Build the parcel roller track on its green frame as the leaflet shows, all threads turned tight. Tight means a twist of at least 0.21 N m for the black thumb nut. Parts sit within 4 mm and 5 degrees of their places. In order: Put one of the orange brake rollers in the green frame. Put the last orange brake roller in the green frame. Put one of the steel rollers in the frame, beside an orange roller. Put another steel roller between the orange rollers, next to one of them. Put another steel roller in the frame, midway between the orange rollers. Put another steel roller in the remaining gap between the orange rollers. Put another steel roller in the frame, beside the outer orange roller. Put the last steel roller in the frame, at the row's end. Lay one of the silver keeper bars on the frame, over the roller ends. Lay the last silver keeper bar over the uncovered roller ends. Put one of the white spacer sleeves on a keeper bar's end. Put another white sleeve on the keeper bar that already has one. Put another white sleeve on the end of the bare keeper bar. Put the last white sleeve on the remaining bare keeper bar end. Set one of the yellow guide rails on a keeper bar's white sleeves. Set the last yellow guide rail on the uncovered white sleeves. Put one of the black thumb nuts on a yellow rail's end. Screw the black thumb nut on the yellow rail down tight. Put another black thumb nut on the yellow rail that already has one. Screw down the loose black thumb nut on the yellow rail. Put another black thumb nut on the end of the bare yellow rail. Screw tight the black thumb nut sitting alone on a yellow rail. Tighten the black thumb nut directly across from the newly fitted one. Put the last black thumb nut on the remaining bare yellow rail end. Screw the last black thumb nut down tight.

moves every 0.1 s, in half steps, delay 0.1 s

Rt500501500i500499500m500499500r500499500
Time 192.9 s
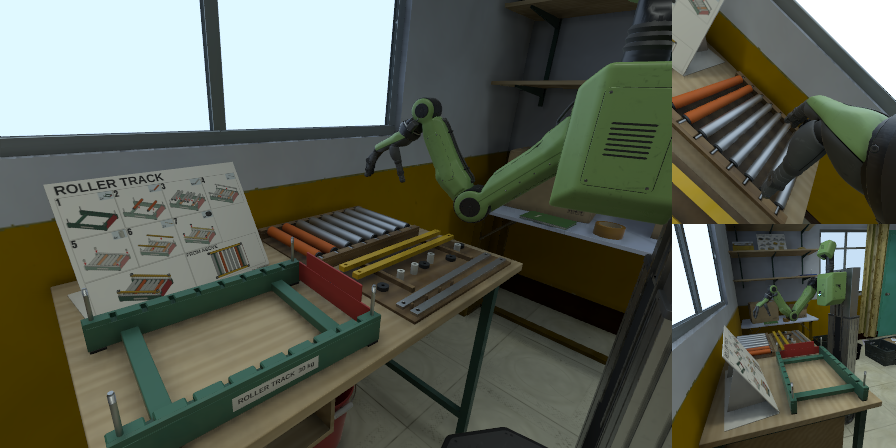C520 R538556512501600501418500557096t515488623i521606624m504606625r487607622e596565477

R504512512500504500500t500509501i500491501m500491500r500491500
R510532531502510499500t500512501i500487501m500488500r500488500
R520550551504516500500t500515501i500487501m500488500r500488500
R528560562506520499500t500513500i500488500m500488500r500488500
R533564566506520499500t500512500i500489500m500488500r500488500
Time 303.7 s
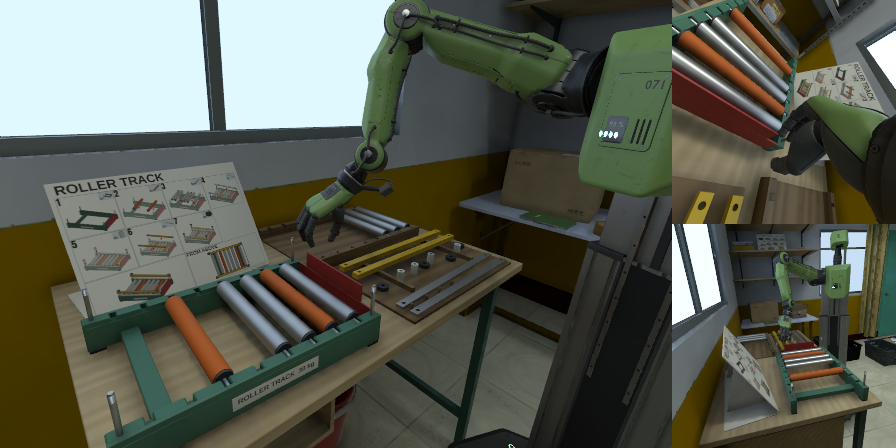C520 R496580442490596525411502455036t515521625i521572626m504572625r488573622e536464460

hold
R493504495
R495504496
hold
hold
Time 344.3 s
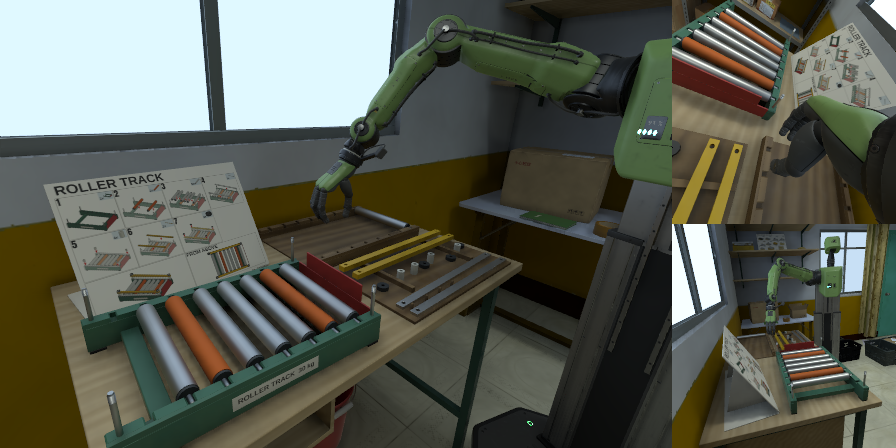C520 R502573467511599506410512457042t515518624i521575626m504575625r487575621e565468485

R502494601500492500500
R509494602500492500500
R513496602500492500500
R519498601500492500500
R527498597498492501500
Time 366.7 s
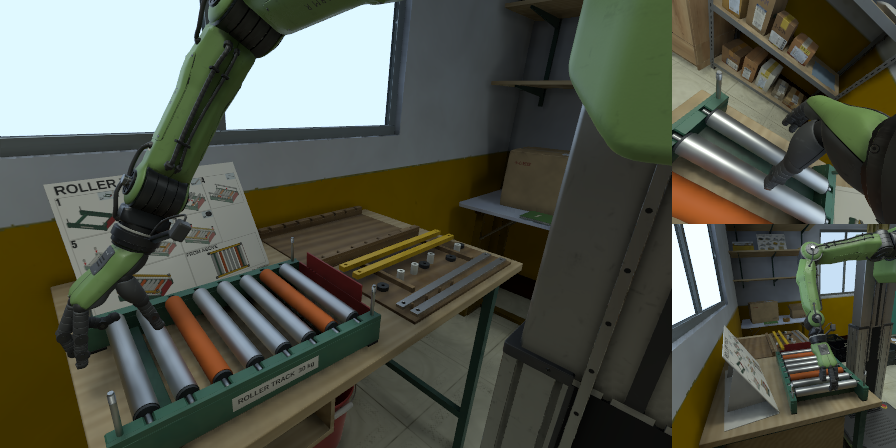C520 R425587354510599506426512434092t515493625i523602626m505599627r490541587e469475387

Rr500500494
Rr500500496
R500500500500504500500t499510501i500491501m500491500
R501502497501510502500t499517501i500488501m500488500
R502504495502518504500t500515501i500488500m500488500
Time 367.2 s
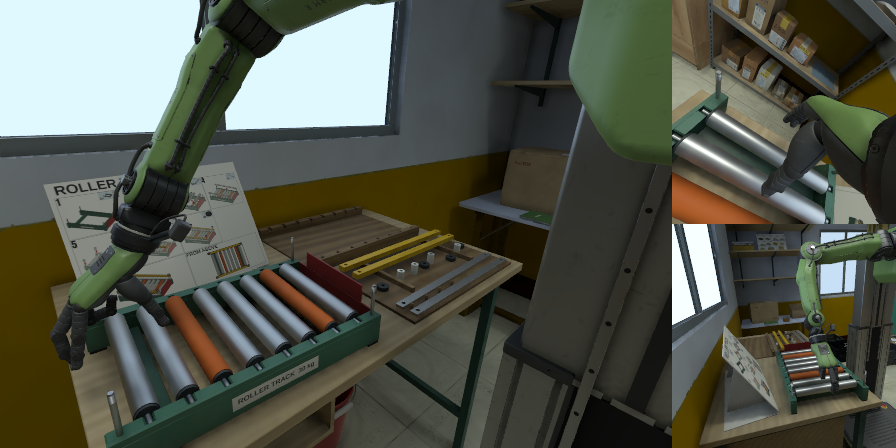C520 R425587354510599506425512435096t515491624i524603625m507604625r490540566e469475387

R503504494501524506500t500512500i500490499m500488500
R503504494501530506500t500514500i500489500m500488500
R505502493501532506500t500514500i500488500m500488500
R505500493499532507500t500512500i500487500m500488500
R505498493499534507500t500509500i500488500m500488500
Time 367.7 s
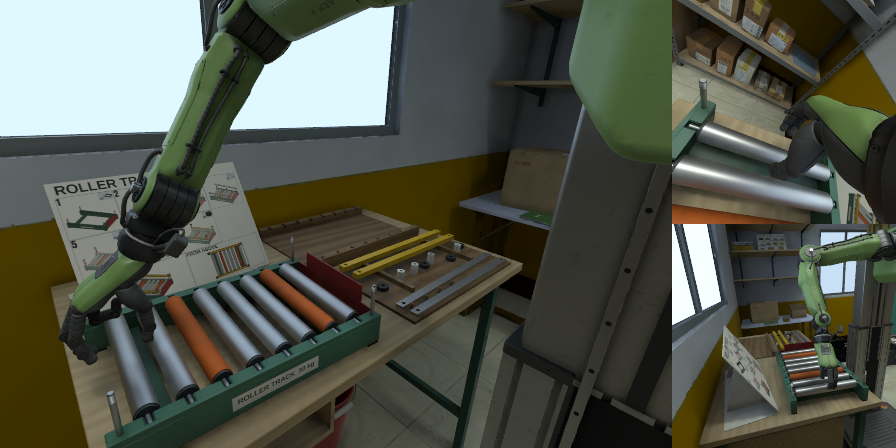C520 R425588353507600505411509455052t515516624i523582625m506583625r490540566e472477389

R508496494500534509500t500499500i500499500m500499500
R509494495500532509500t501510498i500495499m500495499r500500499
R509490495499532507500t500500499i500499500m500499500r500500501
R510488497498534508500t501511498i500493499m500493499r500500499
R512488496498534510500t500498501i500499501m500498501r500500501
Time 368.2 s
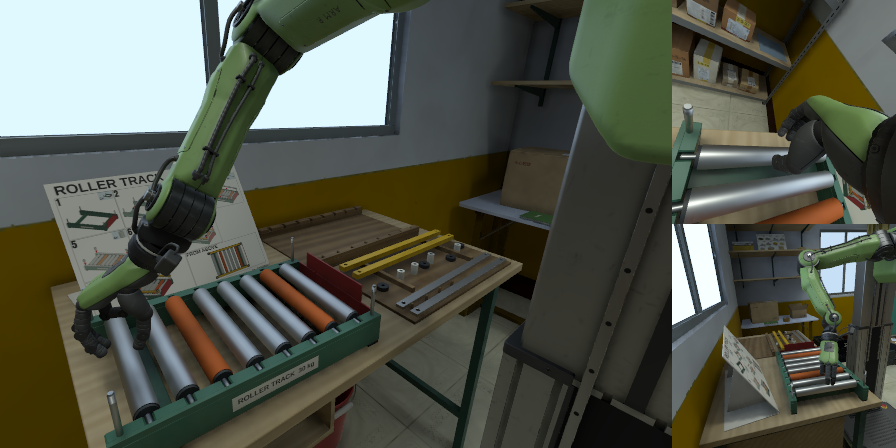C520 R427587351501600503401502485031t515526623i523571625m506572625r490540565e475480391

R512486498498532510500t500504500i500498500m500497500r500500499
R515484499498532510500t501513497i499493499m500493498r500500497
R516482500498532510500t500497501i501500500m500499500r500500501
R513482500498528510500i500502501m500502501r500500502
R512484501499522507500t499490502r500500502
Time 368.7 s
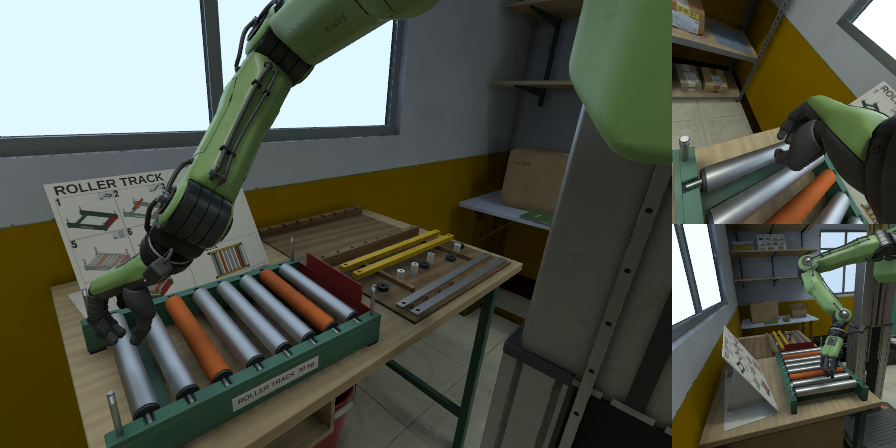C520 R430583351493600503402493516016t516534622i523565625m506566624r490540564e480485393

R509490500500516504500
R504496500
hold
R500498500
hold
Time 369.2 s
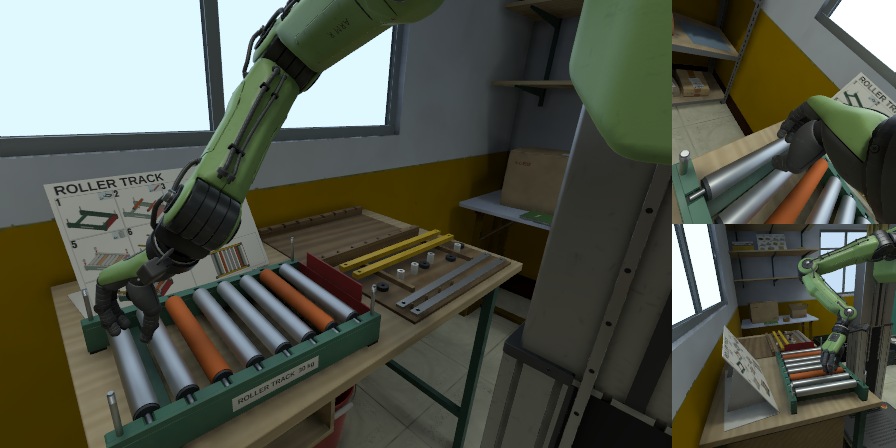C520 R432581351489599503405489528030t515525624i523569626m506569625r490540566e482487394

hold
B498500499
B494500497
B487500494
B480500490
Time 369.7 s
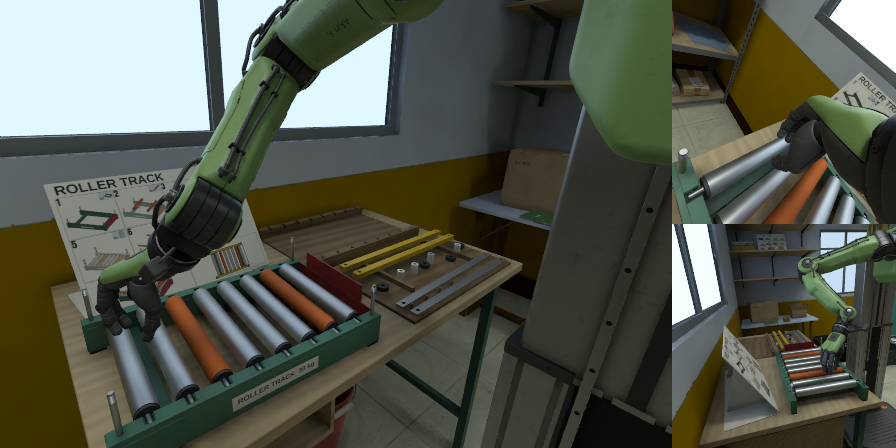C520 R432581352489599504405489528030t515525624i523569626m506569625r490540566e483486395

B473500487
B468501484
B461501481
B455501480
B450501478
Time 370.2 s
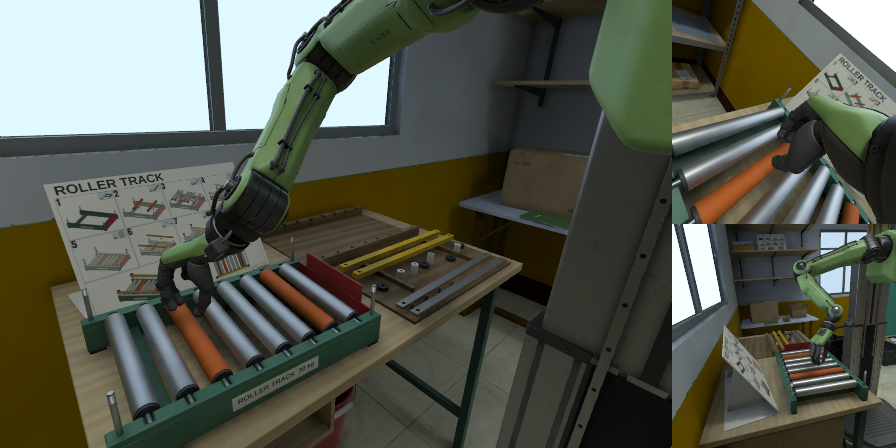C520 R447581369490599504406489533030t515525624i523569626m506569625r490540566e499486410

R504498503 B446501475
B441501473
B438502471
B434502468
B431502469
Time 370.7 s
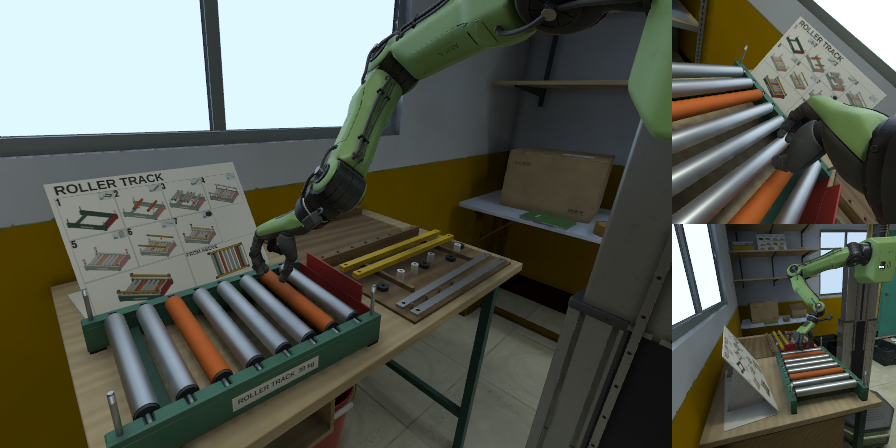C520 R477581401490599505410489542030t515525624i523569626m506569625r490540566e532486436

B430502468
B429502467
R499500498 B427502466
B428502467
B428503466
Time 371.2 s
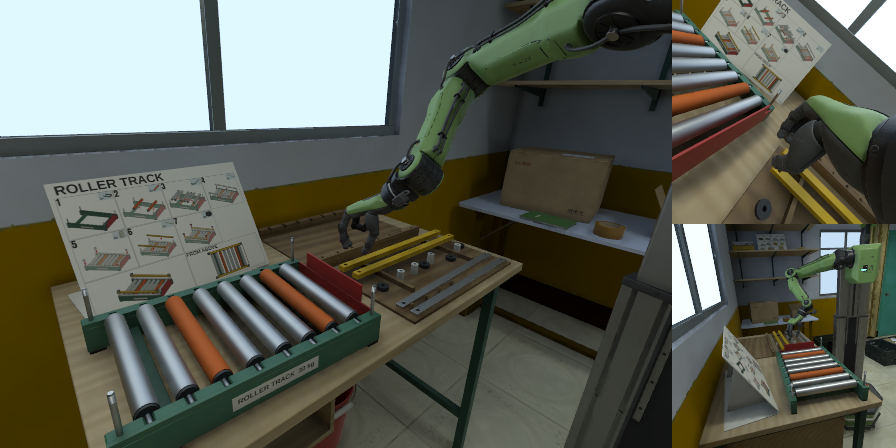C520 R519581436491599506416489553030t515525624i523569626m506569625r490540566e579486464

B430503467
B432502470
B434502472
B437502471
B441502473
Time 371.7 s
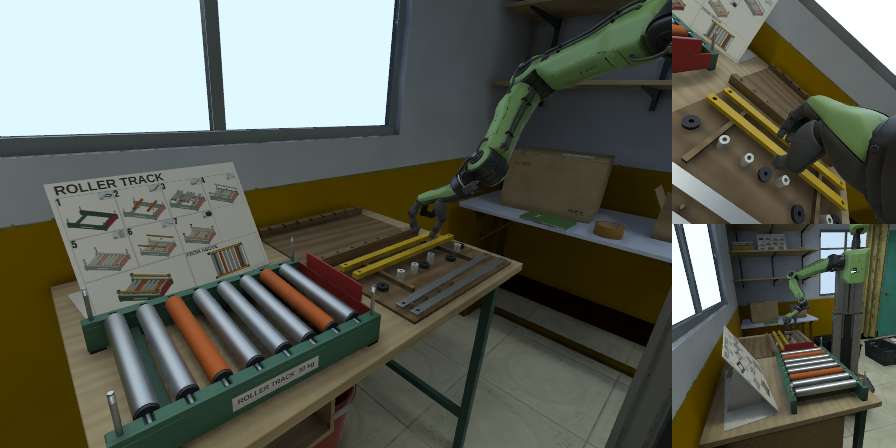C520 R565581465492599507423489563030t515525624i523569626m506569625r490540566e628486485

B445502476
B451501478
B456501481
R496500497500500500500 B461501482
R496500497 B468501485
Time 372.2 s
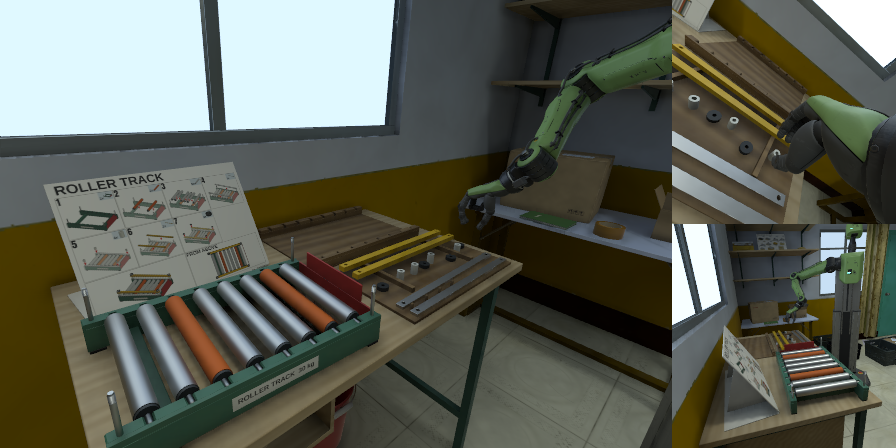C520 R602581483492599508429489570030t515525624i523569626m506569625r490540566e666486498

B474501489
B480501492
B487500495
B494500497
hold
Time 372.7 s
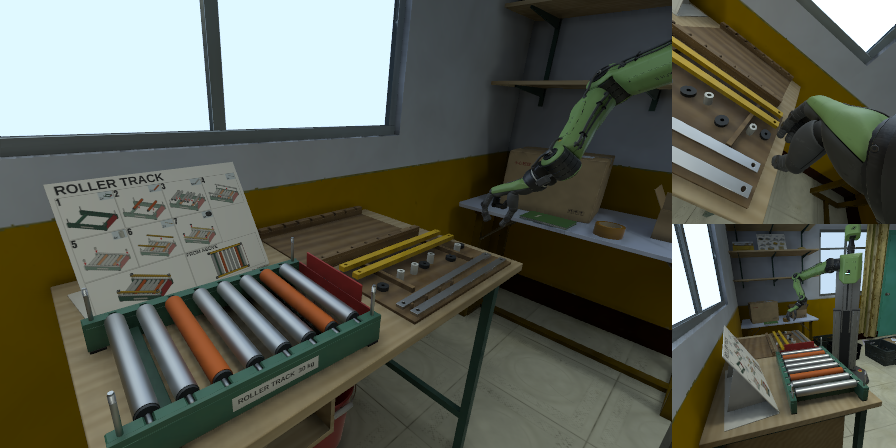C520 R619580490492599508432489573030t515525624i523569626m506569625r490540566e684486502

hold
hold
hold
hold
hold
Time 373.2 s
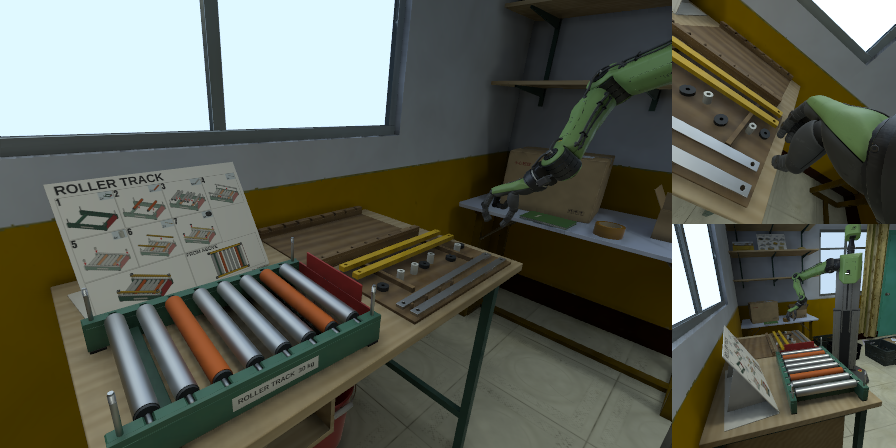C520 R620581490492599508433489573030t515525624i523569626m506569625r490540566e685486502

hold
R498508505
R498516513
R498524517500502500500
R495532516499502498500
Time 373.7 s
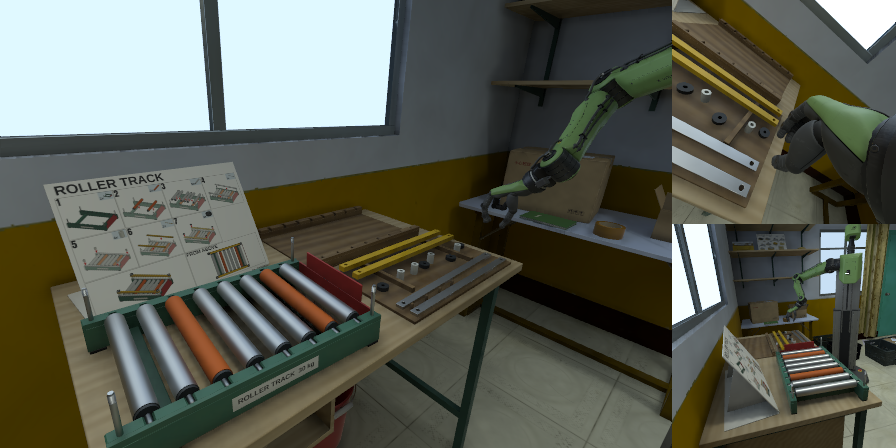C520 R620582492493599508433489573030t515525624i523569626m506569625r490540566e687489501

R492542511498500496500
R493550504498498496500
R492556493495498496500
R490556485494498497500
R491550482494498497500
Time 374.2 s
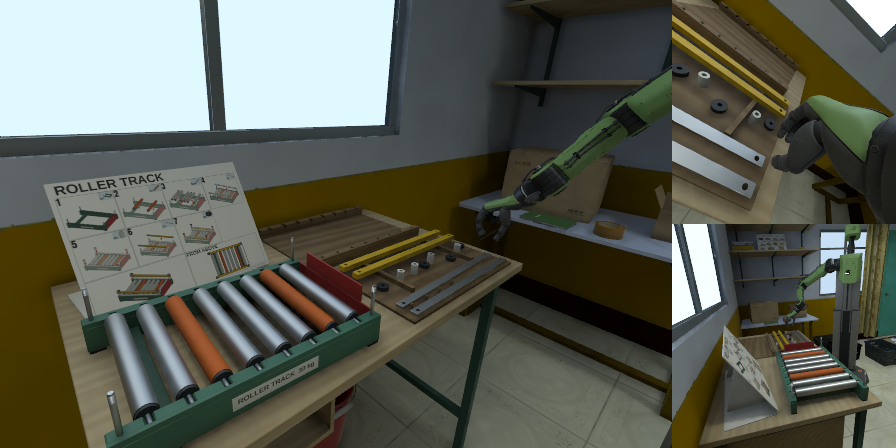C520 R618595494496600506432493573030t515525624i523569626m506569625r490540566e697508493

R494544485496498497500
R495534491496498497500
R498526496
R500514500
R501504502500500500500
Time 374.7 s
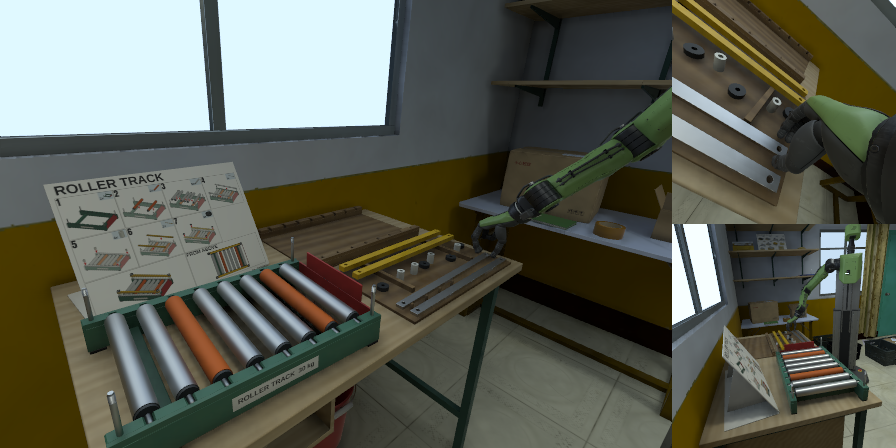C520 R617606490499600502431498572030t515525624i523569626m506569625r490540566e698521484

hold
R499502503
hold
Rt500497501
Rt500503501i500494500m500496500
Rt500504501i500493500m500495500
Rt501504500i500493499m500495500
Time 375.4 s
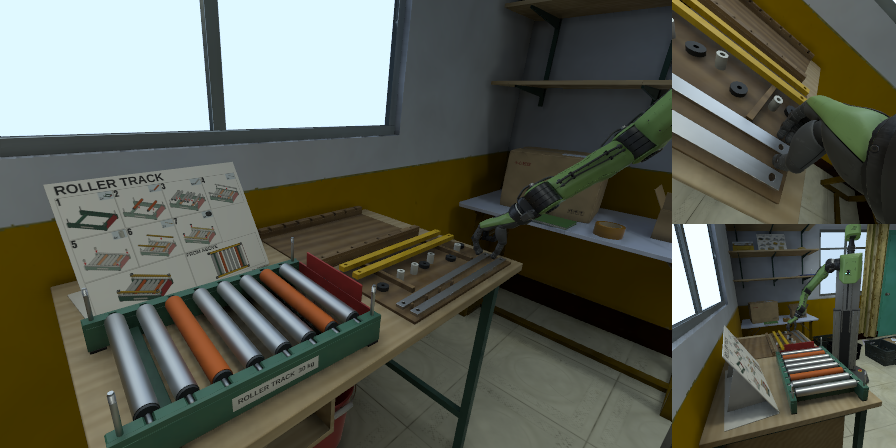C520 R617607489499600501431498572026t514527624i523567626m506568625r490540566e698521483

Rt501506500i500498500m500495500
Rt501506500m500495500
Rt501506500m500495500
Rt501504499i500496499m500498499
Rt501509497i500494498m500496498r500500498
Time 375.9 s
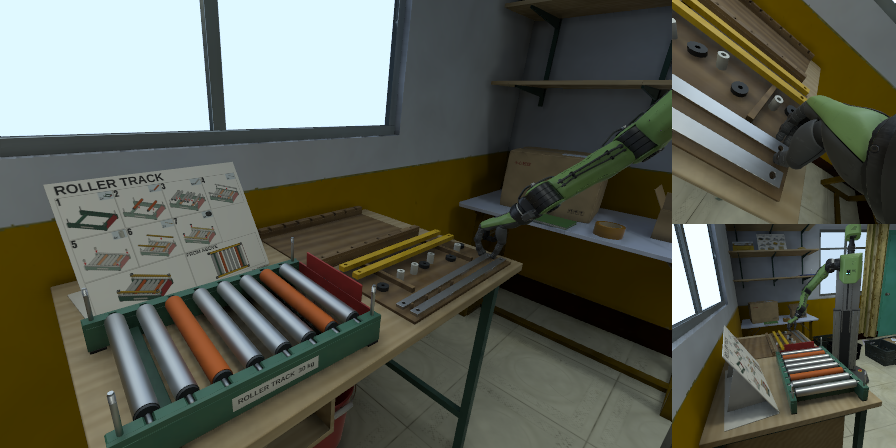C520 R618606489499600501431498572017t514530625i524562626m507562626r490540566e698521483

Rt501511496m499496497r500500497
Rr500500497
Rm500496498r500500497
Rm500496499r500500497
hold
R497502511i499496499r500501497
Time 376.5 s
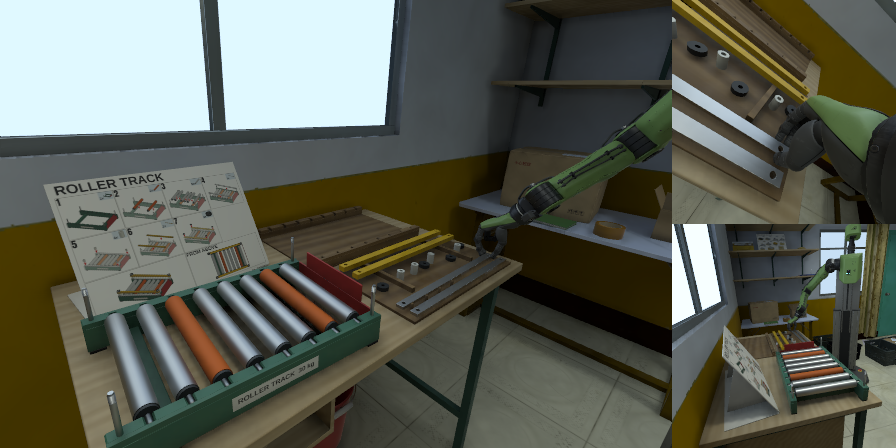C520 R618607489499600501431498572016t514530624i524561625m506561625r490540561e698521483

R503502514
R511502521
R516502526r500501497
R519502526
R522502525
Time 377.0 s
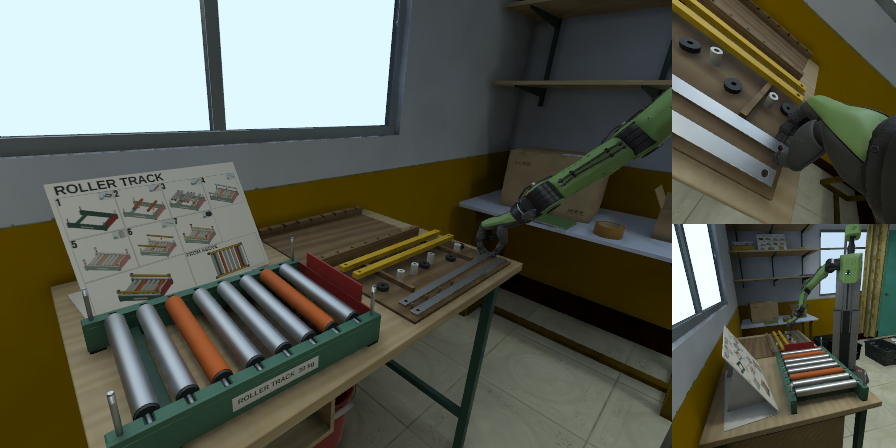C520 R620607492498600501431498572016t515530624i524561626m506561625r490542557e699519485

R522502525
R518502522
R517502518t500508499i499496499m500497499r500501500
R511500512t500503500i500499500m500499500r500501500
Rt500499500i500501500m500501500r500499500
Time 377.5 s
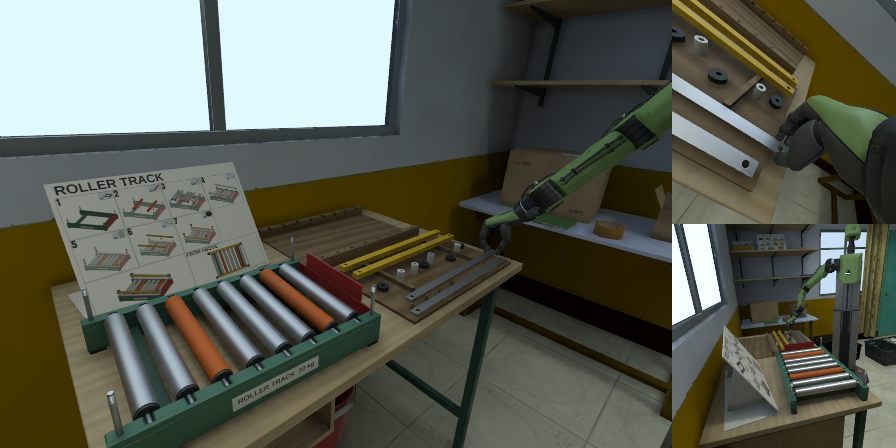C520 R624607497499600501431498572016t515530625i524561626m506561625r490543556e700514489

R502502504500500500500t500498499i500502500m500502500r500499500
R501502502t500497500i500503500m500503500
Rt500496500i500504500m500504500
Rt500498500i500505500m500505500r500500501
Rm500503500r500499505
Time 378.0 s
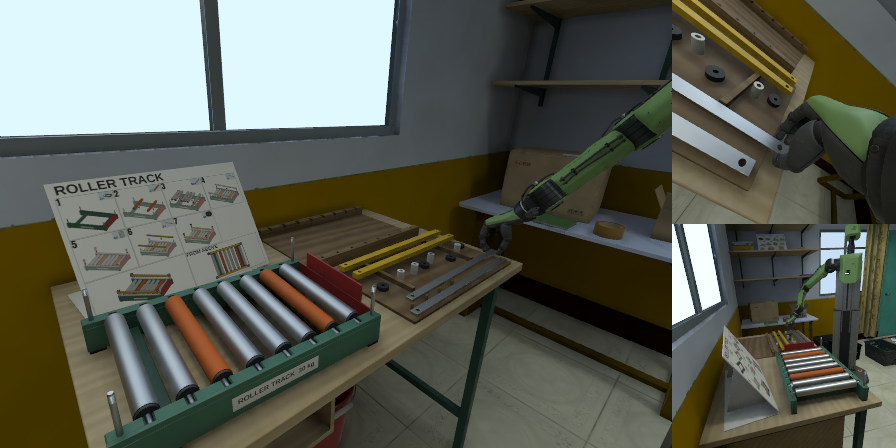C520 R625607497499600501431499572025t515526625i524566626m506565625r490542556e701513489

Rr500498506
Rr500498506
Rr500499505
hold
Ri500499500
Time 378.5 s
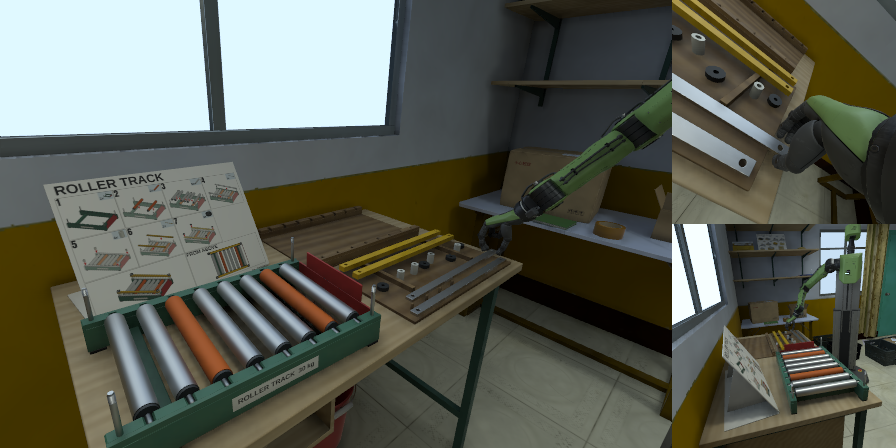C520 R625607497499600501431499572027t515526624i524568626m506568625r490540564e701513489

R504502498
R504504495500502500500r500500501
R504504495
R503502496500502500500
R503502496
R501502497500500500500
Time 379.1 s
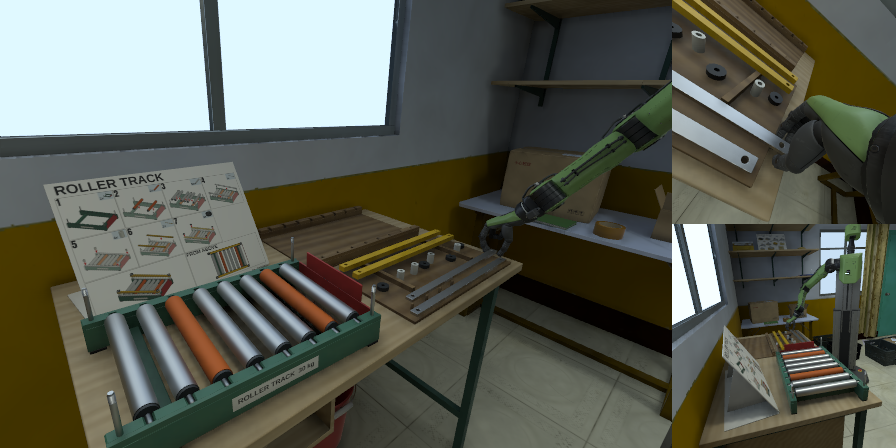C520 R626608497499600501432499573027t515526624i524567626m506568625r490540566e701514488

hold
hold
Rt500504500i500494500m500495500
Rt500505500
Ri500493500m500494500
Rt500504500i500493500m500494500
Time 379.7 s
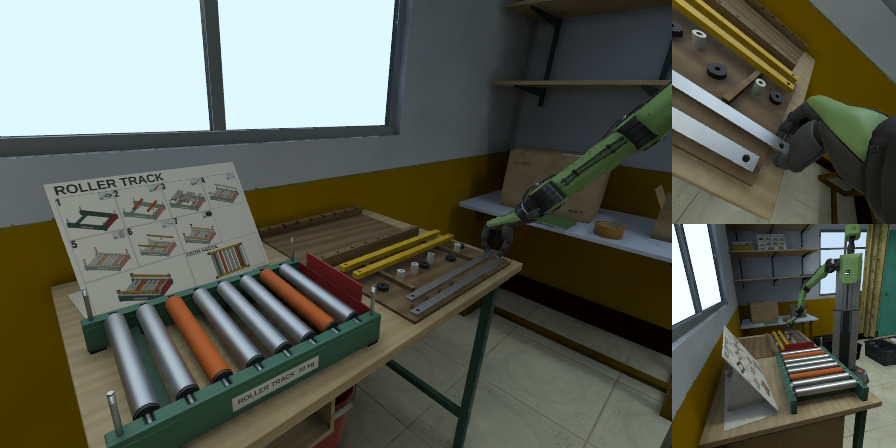C520 R626608496500600500432499573020t515529624i524563626m506564626r490540566e701514488

Rt500499500i500499499m500494500
Rt501505499i499496499m500499499
Rt501511497i499495498m500498498r500501498
Rt501516496i499493498m499496497r500500497
Rt501514496r500500497
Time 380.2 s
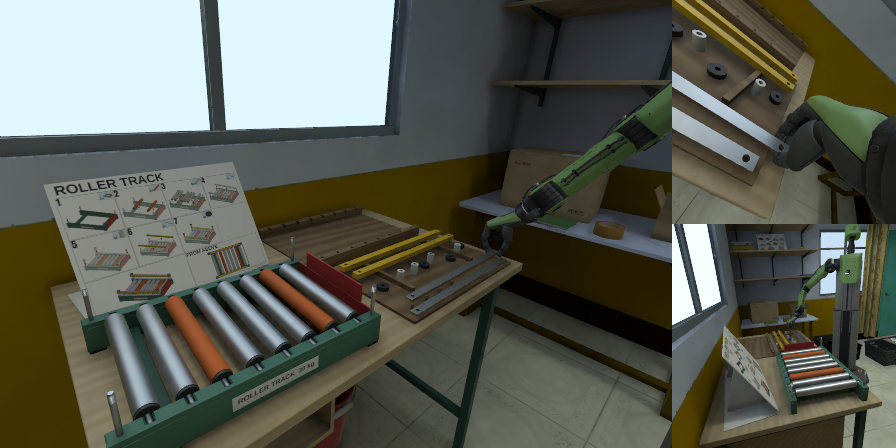C520 R626608496500600500432499573016t515530624i524560626m507561625r490540565e701514488

Rt501514496i499492498m500494498r500500497
Rm500494498r500500497
Ri498492497r500500497
hold
R500498500r500501497
